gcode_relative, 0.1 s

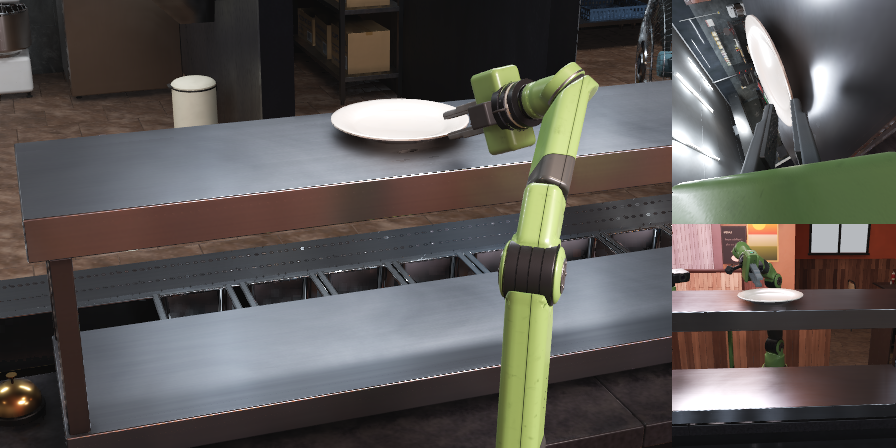R 389 -61 1463, 85 32 -41, -39 -14 -91, 18. Camera -992 530 1931, 88 -27 -38, -29 -96 -1

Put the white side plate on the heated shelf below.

G91 G1 X5.3 Y-0.4 Z-5.4
